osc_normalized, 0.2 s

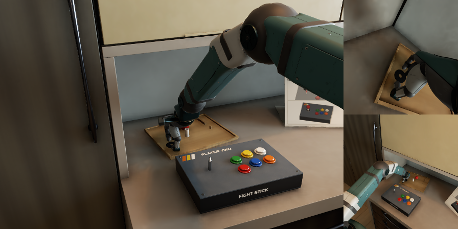R 779 -139 2, 3 10 -99, 94 -35 0, 28, tips 16 17 107, 16 77 107, 6 44 74. Camera 78 362 519, 73 -53 -42, -60 -80 -4

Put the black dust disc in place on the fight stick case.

[0.000, 0.000, 0.000, 0.000, 0.000, 0.000, 0.58, 0.001, 0.035, 0.005, 0.000, -0.032, 0.007, 0.000, 0.000, 0.000]
